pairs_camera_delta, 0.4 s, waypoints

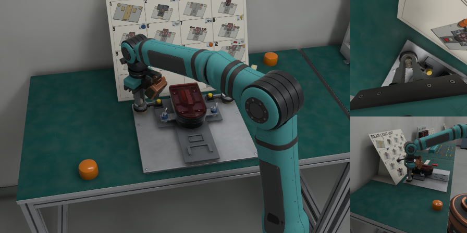R -130 -63 1486, -1 73 68, 58 -55 60, 18. Base. Camera 1035, 1 -73 -68

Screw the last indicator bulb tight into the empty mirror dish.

position x=+0 y=+0 z=+0 rotation rx=+0.0 ry=-7.6 rz=-7.2 grip=+15 | base forward=+0 left=+0 turn_left=+0.0
